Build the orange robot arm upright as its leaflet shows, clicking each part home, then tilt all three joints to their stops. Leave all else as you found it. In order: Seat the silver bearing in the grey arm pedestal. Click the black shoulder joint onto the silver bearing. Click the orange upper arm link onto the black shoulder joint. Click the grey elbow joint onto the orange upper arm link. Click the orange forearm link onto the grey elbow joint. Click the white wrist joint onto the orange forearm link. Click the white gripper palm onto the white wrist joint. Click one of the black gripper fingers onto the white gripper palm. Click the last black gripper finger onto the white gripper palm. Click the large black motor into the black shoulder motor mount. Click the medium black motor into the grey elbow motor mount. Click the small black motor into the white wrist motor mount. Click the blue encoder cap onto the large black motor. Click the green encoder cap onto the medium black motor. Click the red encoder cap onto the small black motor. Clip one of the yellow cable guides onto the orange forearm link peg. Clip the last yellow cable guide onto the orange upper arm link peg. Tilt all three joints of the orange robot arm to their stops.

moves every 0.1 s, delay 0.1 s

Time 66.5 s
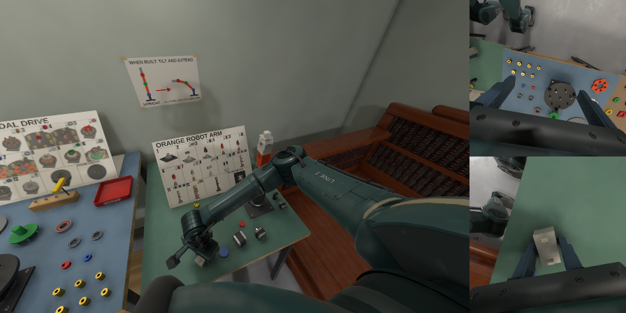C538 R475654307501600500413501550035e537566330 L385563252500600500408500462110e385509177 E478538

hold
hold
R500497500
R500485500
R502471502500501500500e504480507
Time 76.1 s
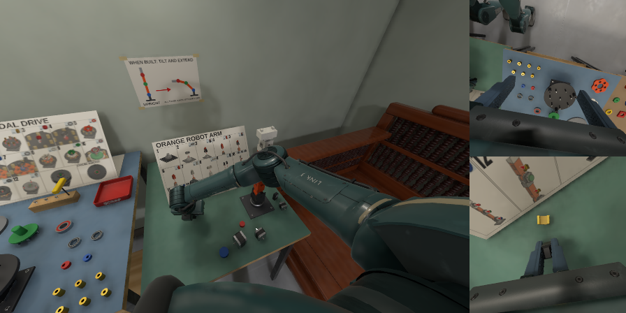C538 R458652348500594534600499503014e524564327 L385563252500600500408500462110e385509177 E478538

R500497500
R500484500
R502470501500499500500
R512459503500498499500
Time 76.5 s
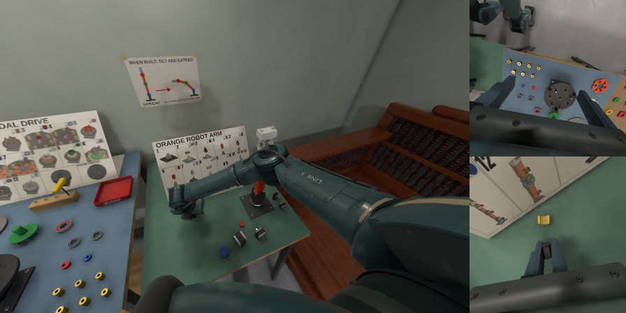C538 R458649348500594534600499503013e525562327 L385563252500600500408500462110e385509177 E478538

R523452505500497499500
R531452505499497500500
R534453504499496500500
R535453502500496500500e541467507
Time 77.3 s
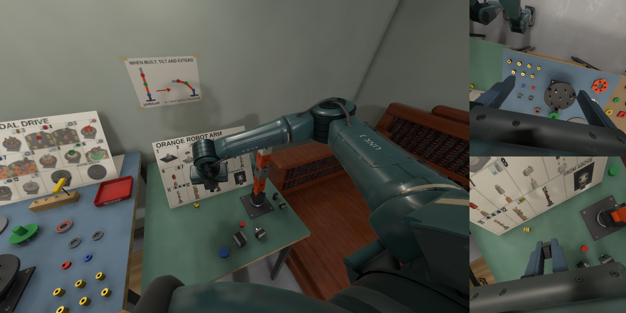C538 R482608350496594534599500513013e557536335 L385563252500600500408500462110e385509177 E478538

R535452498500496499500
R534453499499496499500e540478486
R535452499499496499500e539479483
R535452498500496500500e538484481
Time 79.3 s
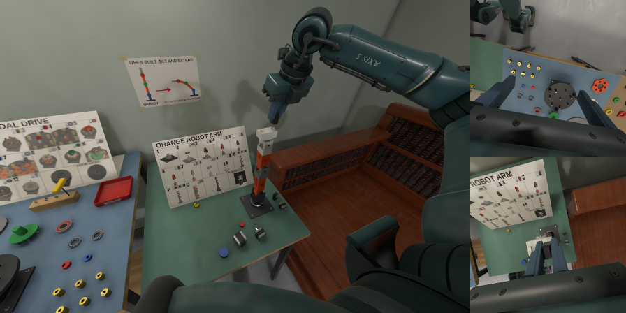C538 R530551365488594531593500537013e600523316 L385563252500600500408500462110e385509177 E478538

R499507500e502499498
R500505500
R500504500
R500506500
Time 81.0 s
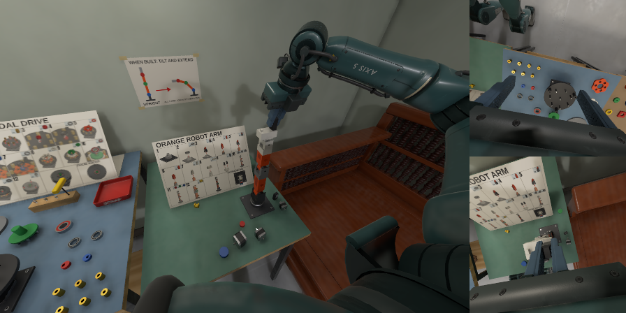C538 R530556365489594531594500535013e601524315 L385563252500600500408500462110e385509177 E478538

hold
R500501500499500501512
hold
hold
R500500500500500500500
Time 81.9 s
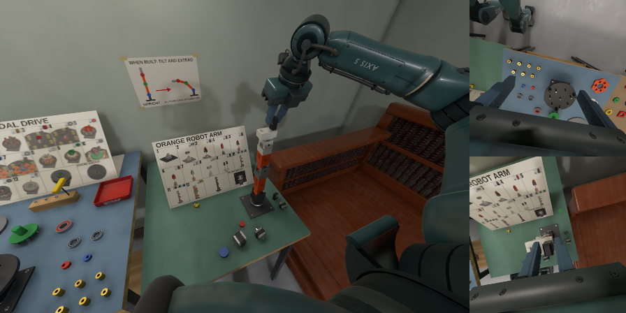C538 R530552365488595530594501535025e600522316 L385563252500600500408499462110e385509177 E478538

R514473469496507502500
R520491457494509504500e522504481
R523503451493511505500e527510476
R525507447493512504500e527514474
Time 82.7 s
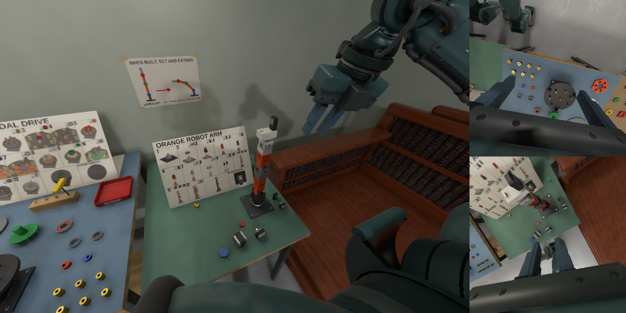C538 R546545330484597518599515505025e617529299 L385563252500600500408500462110e385509177 E478538

R508551503488518504500
R502550519489515503500
R498548527491513502500
R496547530492512501500
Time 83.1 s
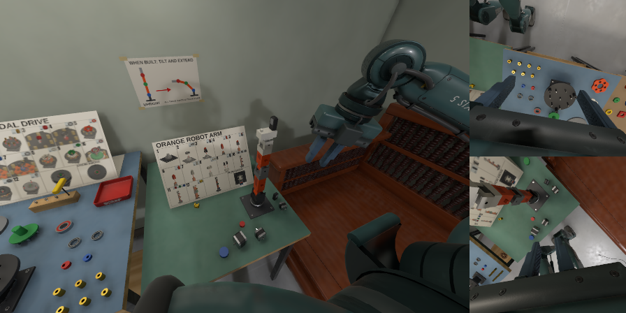C538 R550565329482598506595519476025e621538291 L385563252500600500408500462110e385509177 E478538

R496546531493512501500
R495547531493512501500
R495547530493512501500
R495547531493512502500e484498523
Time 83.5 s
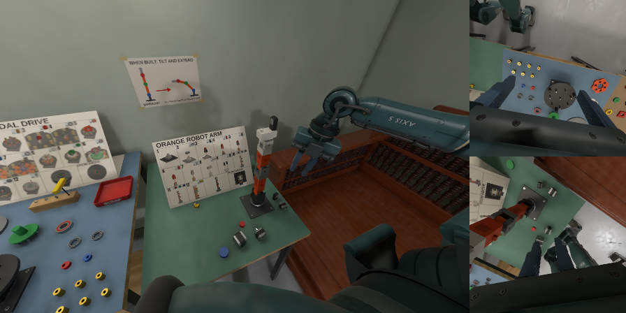C538 R549586342481598497589516457025e618538298 L385563252500600500408500462110e385509177 E478538

R495546531493512502500e481498525
R495547531493512501500e479502527
R496548531493512501500e476507528
R496548529493512502500e473510528
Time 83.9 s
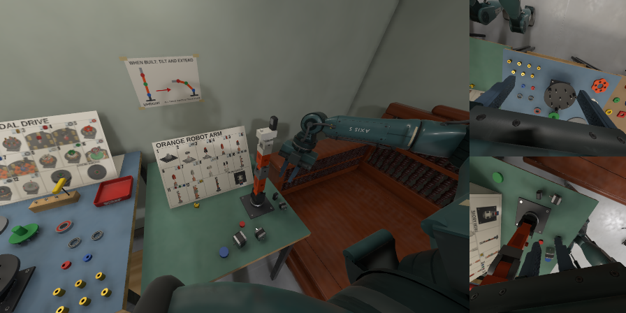C538 R547607355478597489579511439025e610538309 L385563252500600500408500462110e385509177 E478538

R498550525493512501500
R500552520492512500500
R501547513493511500500
R502536506496508500500
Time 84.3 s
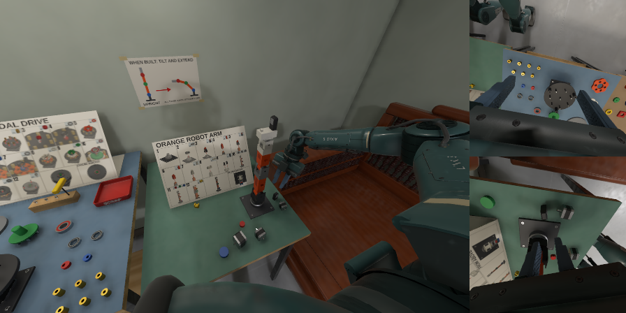C538 R547629366474595481566503425025e598544320 L385563252500600500408500462110e385509177 E478538

R502521502498504500500
R500509501
hold
hold
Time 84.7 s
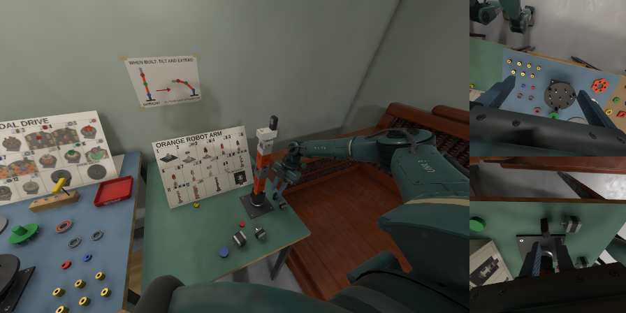C538 R548640367473594479560499420025e593550323 L385563252500600500408499462110e385509177 E478538

hold
R500509500
R500518500
R500522500
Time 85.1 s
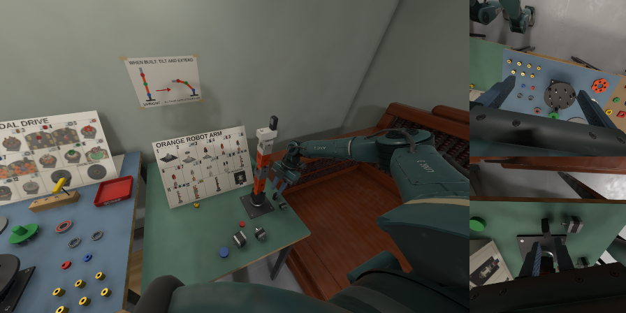C538 R548642367473594479560500420025e593550323 L385563252500600500408500462110e385509177 E478538

R500520500
R499516499
R500510499500500500475
R500504500
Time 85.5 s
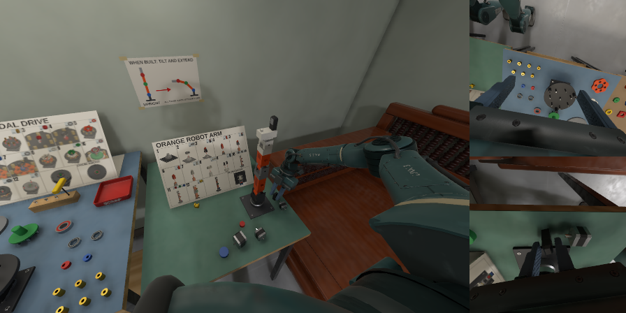C538 R548650367473594479560499420025e589555324 L385563252500600500408500462110e385509177 E478538

hold
hold
R500497500
R500484500
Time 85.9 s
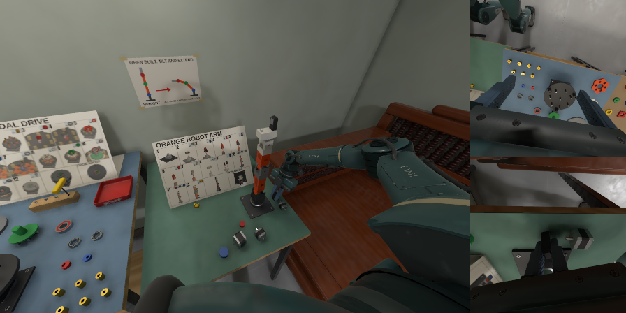C538 R547651367473594479560499420013e589556324 L385563252500600500408500462110e385509177 E478538

R501470499501497500500
R503459494504487500500
R504453489506476501500
R505455486508470501500e521476487
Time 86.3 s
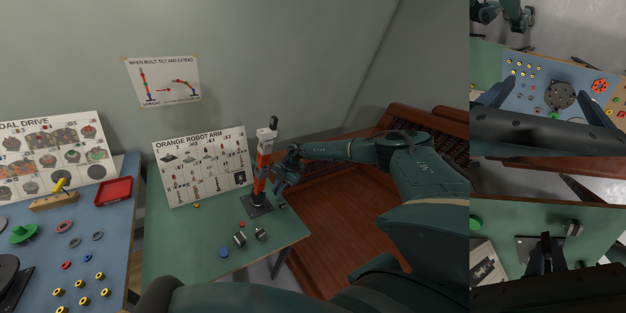C538 R548639366475595480567502426013e594549322 L385563252500600500408500462110e385509177 E478538

R506460485510467502500e520481486
R506462485510465502500e520485485
R505462486510465501500
R505461486510466501500
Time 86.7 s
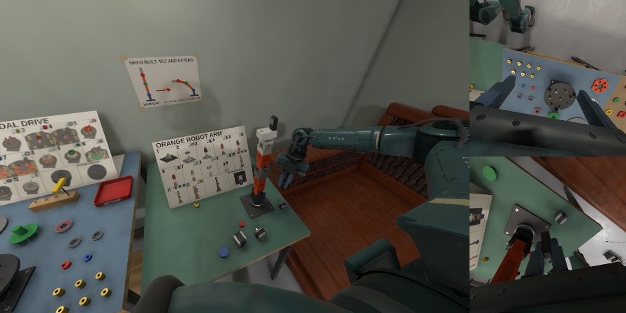C538 R550621360482597483594512468013e604541315 L385563252500600500408500462110e385509177 E478538

R505462485509466501500
R505462485509466502500
R505462486509466502500
R504462486509466501500
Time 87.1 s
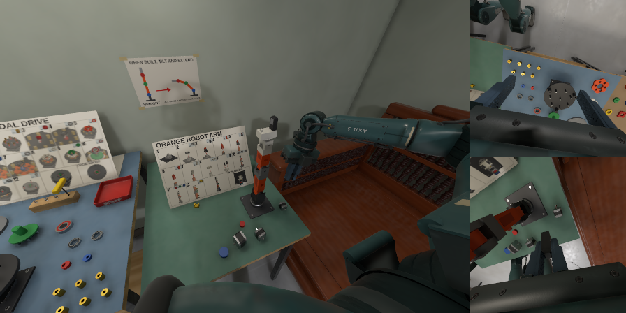C538 R552604353487599490596515522013e612537307 L385563252500600500408500462110e385509177 E478538

R504462486510465501500
R504462486510465502500
R503462487509466501500
R501463488509466501500
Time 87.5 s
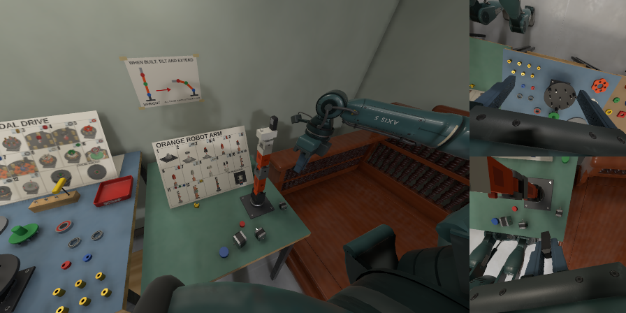C538 R554586347487599498571510570013e617537299 L385563252500600500408500462110e385509177 E478538

R500463490509465501500
R497465493509466499500
R493466497509466498500
R489468501508466498500
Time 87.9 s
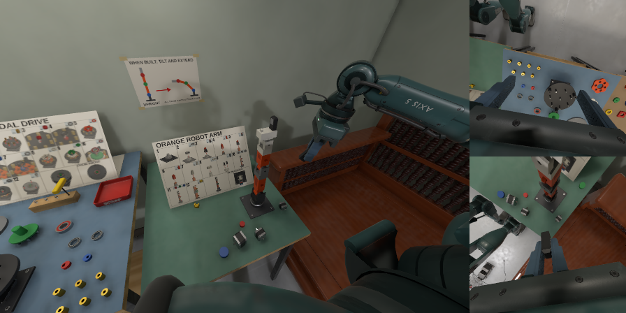C538 R554570343486599505526498597013e619536296 L385563252500600500408500462110e385509177 E478538

R487469505508466497500e490485513
R484470508509466496500
R481471511509466495500
R477474515509466494500
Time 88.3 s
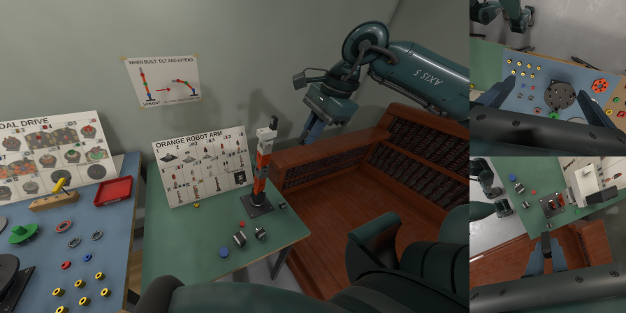C538 R548556345485598511473486595013e614530302 L385563252500600500408499462110e385509177 E478538

R475475518509466494500
R474476519509466493500
R474478520510466493500e475481518
R474481519510466493500e477483515
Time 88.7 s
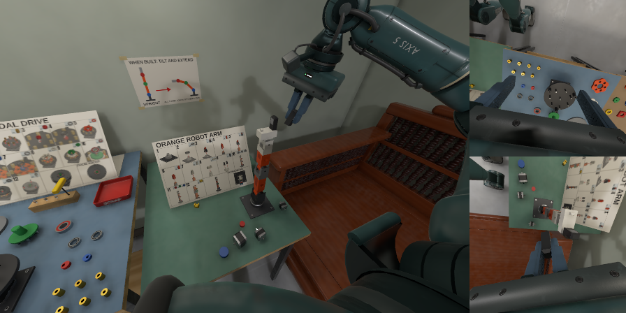C538 R538544352488598516428480566013e604522312 L385563252500600500408499462110e385509177 E478538

R475485517509466492500e479487513
R478493514509467492500
R480501512509466492500
R484514507509466491500
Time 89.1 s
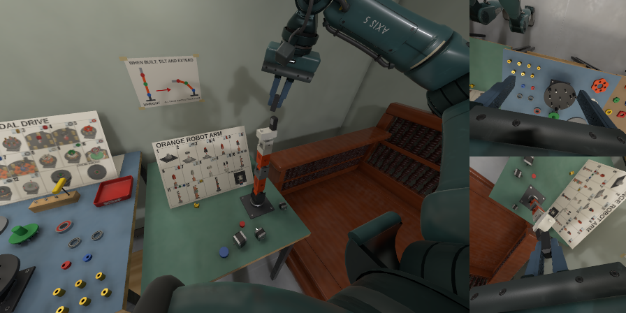C538 R527538360488597523403484518013e595516318 L385563252500600500408499462110e385509177 E478538

R489526502509468490500
R493526500507475492500
R496520500505483495500
R499512500502492498500
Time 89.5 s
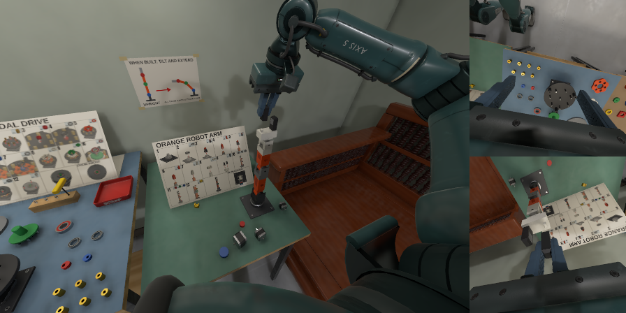C538 R521547362489595530404498471013e593520320 L385563252500600500408500462110e385509177 E478538

R500506500500498499500
hold
hold
hold
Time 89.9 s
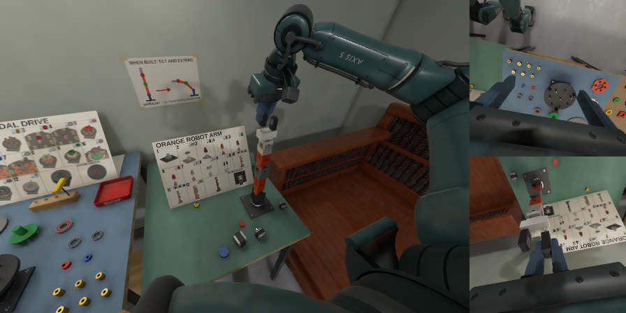C538 R521550362489594531407501463013e594521320 L385563252500600500408500462110e385509177 E478538

R500503499501500500500
R499506499
R499506500
R500504501
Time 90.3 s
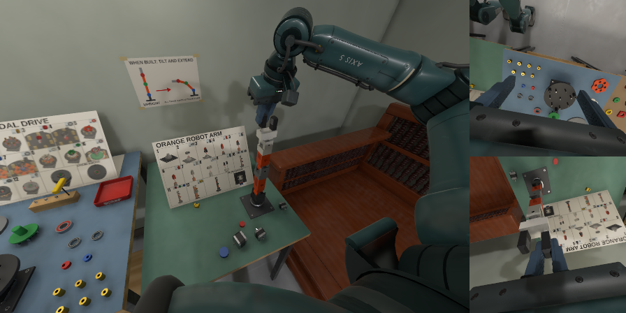C538 R521552362489594532407501463013e594522320 L385563252500600500408500462110e385509177 E478538

R501505500
R500506500
R500506500
R500507500e502498498
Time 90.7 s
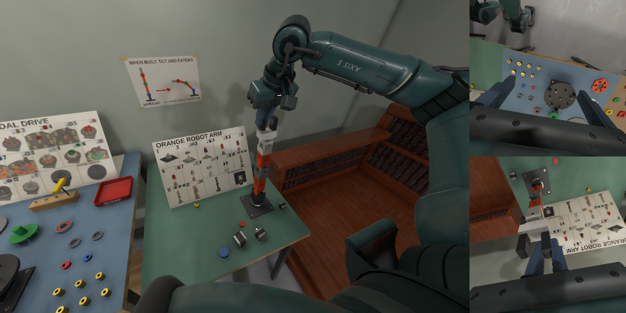C538 R521554362489594531407501464013e594523320 L385563252500600500408500462110e385509177 E478538

R502508501e504499497
R504509501e504504498
R504511501
R504512502
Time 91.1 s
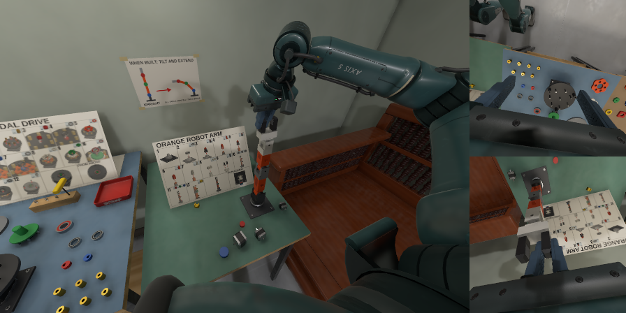C538 R521556362488594532407500463013e596523319 L385563252500600500408500462110e385509177 E478538

hold
hold
R502506501
R500501500
R499499500
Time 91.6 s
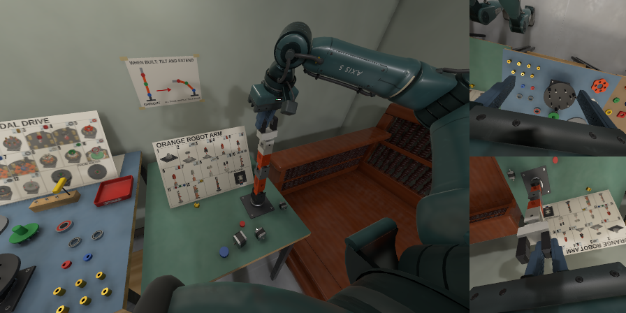C538 R521556362488594532407500463013e596523319 L385563252500600500408500462110e385509177 E478538

hold
hold
hold
R500500500500500500512
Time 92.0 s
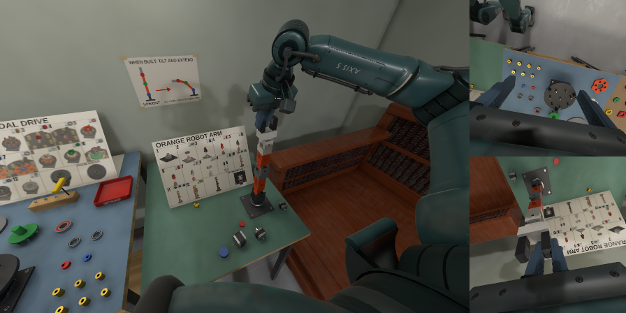C538 R521555362489594532407501464013e595522320 L385563252500600500408499462110e385509177 E478538

hold
hold
hold
R500492500
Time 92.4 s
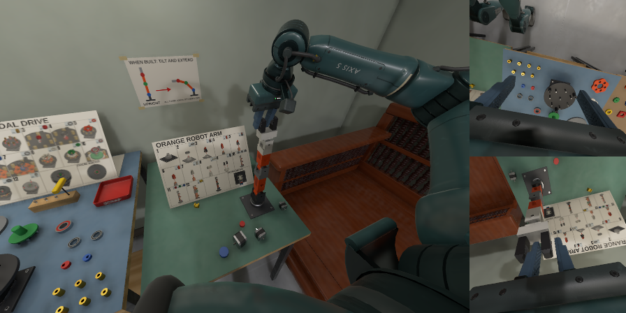C538 R521555362489594532407501464025e595522320 L385563252500600500408500462110e385509177 E478538

R500478500
R500465495498502502500
R501457488494505505500
R500469478489509509500
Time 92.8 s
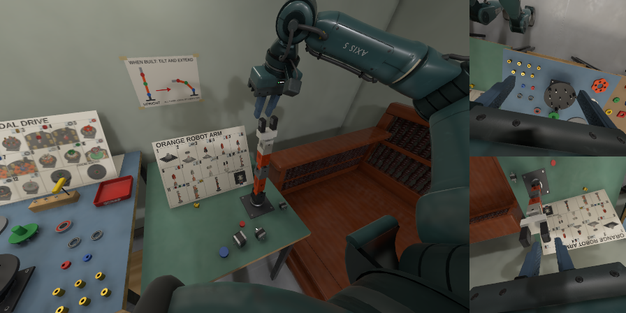C538 R521544360487595529406498466025e593519320 L385563252500600500408499462110e385509177 E478538

R497498467484513513500
R493525466484515513500e517512492
R490542471487514510500e516516493
R487549475489512507500e512518496
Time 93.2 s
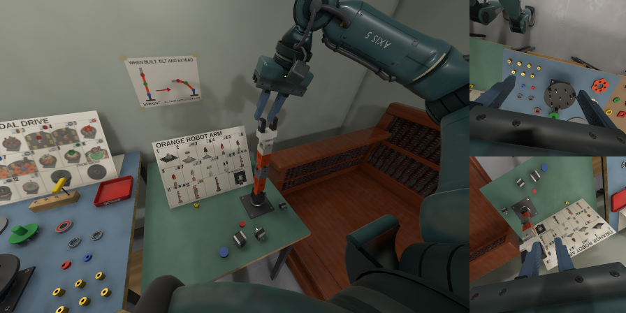C538 R518546347475596513404476488025e597520317 L385563252500600500408500462110e385509177 E478538

R486551477490511506500e510518497
R486550478491510506500
R487551478492510506500
R487551479492510506537
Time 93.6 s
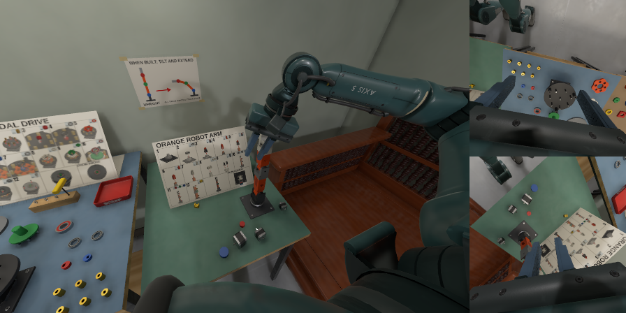C538 R512569337467594504406467508025e601528316 L385563252500600500408500462110e385509177 E478538

R486551479491510506500
R487551479490511505500
R488551480489512505500e497516503
R490552482487512505500e497515503
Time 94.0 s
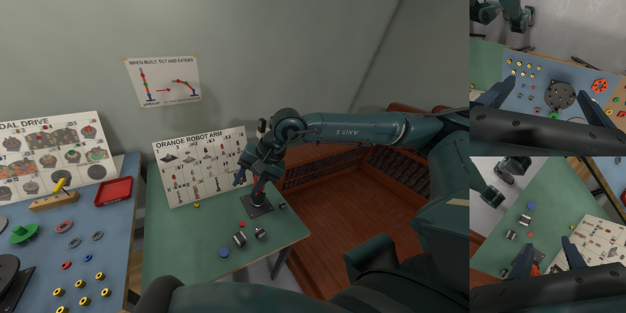C538 R507592327460592497412463529053e602536316 L385563252500600500408500462110e385509177 E478538

R493551485484513504500
R496553488479514503500
R498554490476515502500
R500553492474516502500
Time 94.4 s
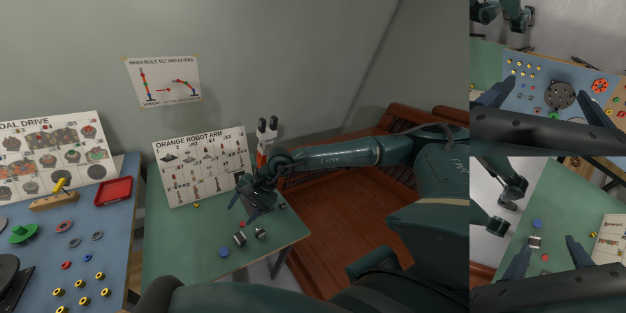C538 R504615321454587481423471556062e600544318 L385563252500600500408500462110e385509177 E478538

R502552494472517502500
R502544496475514502500
R502532498481510501500
R501518499489507501500
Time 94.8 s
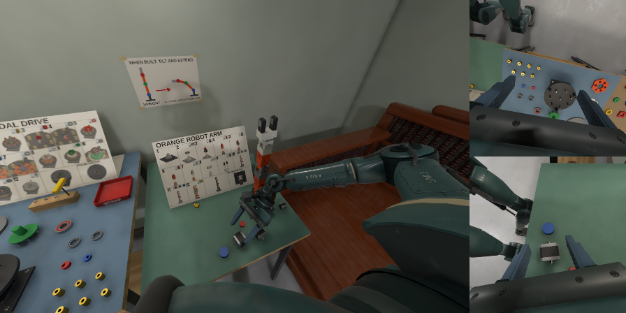C538 R504636318445574461439496579062e597557318 L385563252500600500408500462110e385509177 E478538

R500508499
hold
hold
R500510500
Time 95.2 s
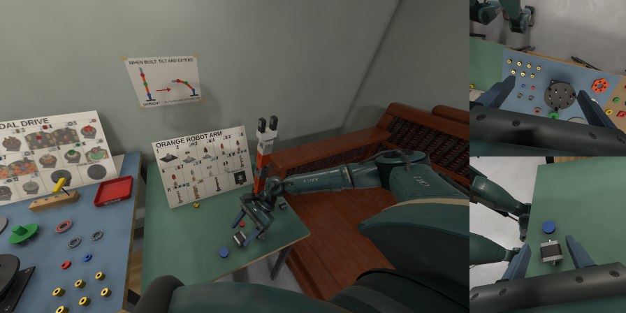C538 R505639318443571459442500582062e596561318 L385563252500600500408500462110e385509177 E478538

R500521500e490508504
R500525501499500499500e488511504
R499524501
R500519500
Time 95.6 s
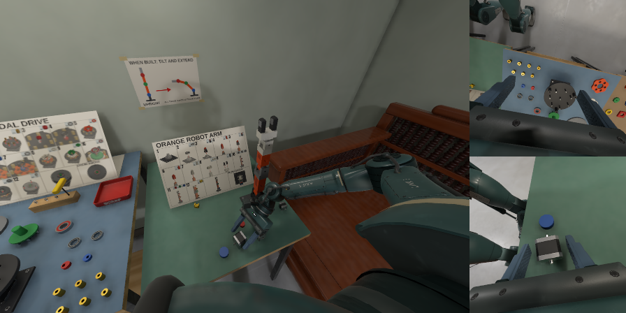C538 R505648318443571458442502582062e593564319 L385563252500600500408500462110e385509177 E478538

R500511500501500500460
R500505500500500500460
R500501500500500500460
R500500500500500500460
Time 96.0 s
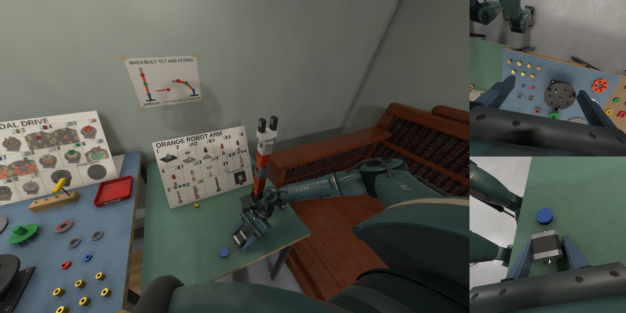C538 R504652318443571458442502582048e591567319 L385563252500600500408500462110e385509177 E478538

R500500500500500500460
R500500500500500500490
R500498500500500500490
R500485500500500500490
R501472500500502500500
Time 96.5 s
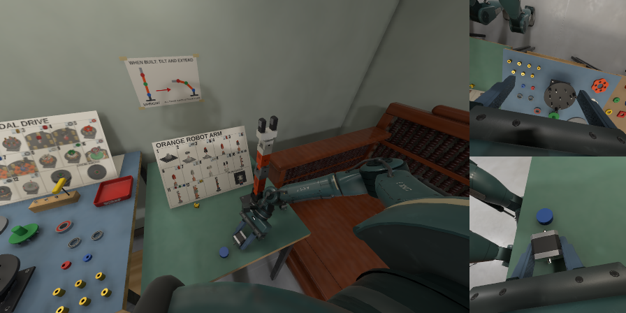C538 R504652318443571458442502581042e591567319 L385563252500600500408500462110e385509177 E478538

R503470497497513501500
R504477493494525503500
R506486492493531504500
R507493493493532504500
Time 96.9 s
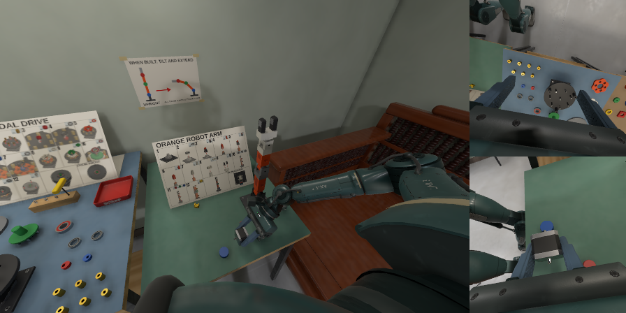C538 R506641316433568471465505594042e600561315 L385563252500600500408500462110e385509177 E478538

R507496494494531504500
R506497495494528504500
R507495497495529504500e502483503
R511493500495531503500e500485503
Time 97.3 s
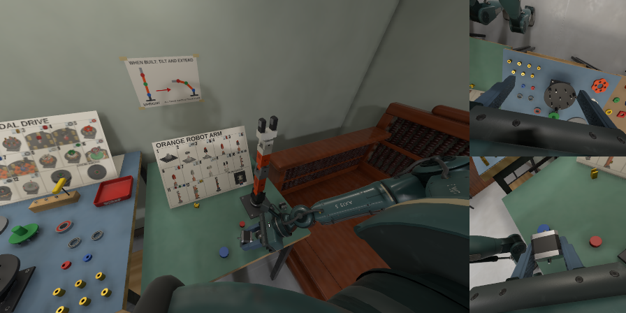C538 R509639313422562500511514598042e608557308 L385563252500600500408500462110e385509177 E478538

R517492505496533501500e509495490
R521490508498534501500e515504480
R525485515500534499500e515502480
R530480523502534497500e512496485
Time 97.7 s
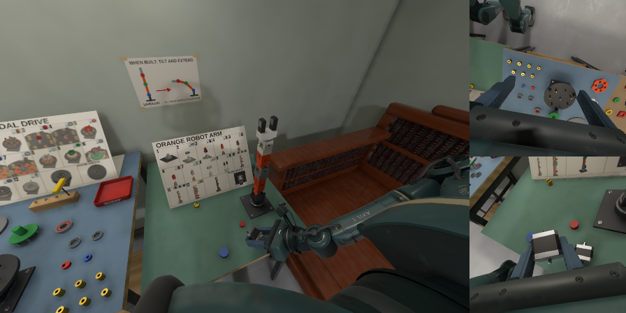C538 R516635316430562537558518580042e612554305 L385563252500600500408500462110e385509177 E478538

R533478532504532495500
R536479540505532493500
R527494544502524492500
R512514546498513491500
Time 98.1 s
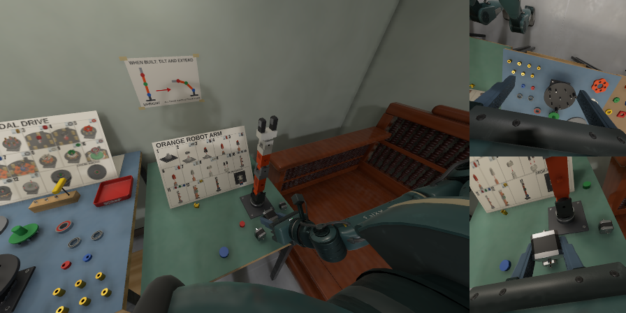C538 R531627330462565566590508544042e616551300 L385563252500600500408500462110e385509177 E478538

R501523539496504492500
R497521527496500494500
R497512516
R498504508
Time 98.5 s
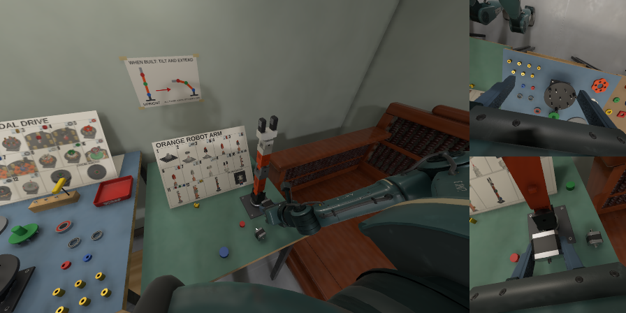C538 R532636345474572565593500538042e609554307 L385563252500600500408499462110e385509177 E478538

R499500503500500500500
hold
hold
R499499500
R498499504
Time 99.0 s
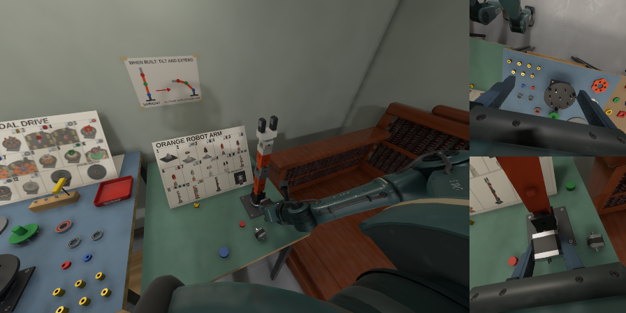C538 R532636346474572564593500538042e608554309 L385563252500600500408499462110e385509177 E478538

R497499509501500499500
R497499510
R497499509500501500500e493498507
R496499508
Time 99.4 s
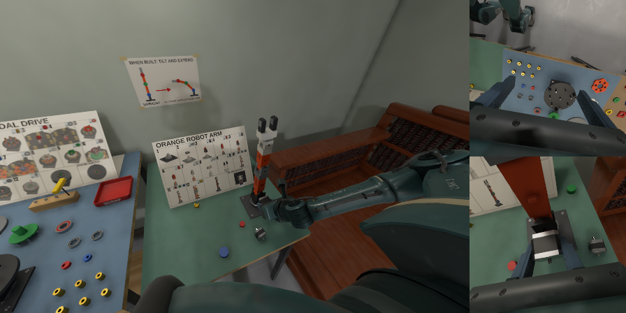C538 R531636349474572565593499538042e607555310 L385563252500600500408499462110e385509177 E478538

R496499508500500500500
R496499509
R496499510
R495499513
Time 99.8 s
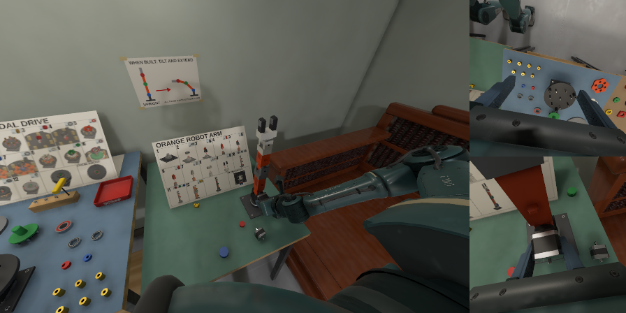C538 R530637353475572564593499537042e605554313 L385563252500600500408499462110e385509177 E478538

R495499514
hold
R495499512
R497499506
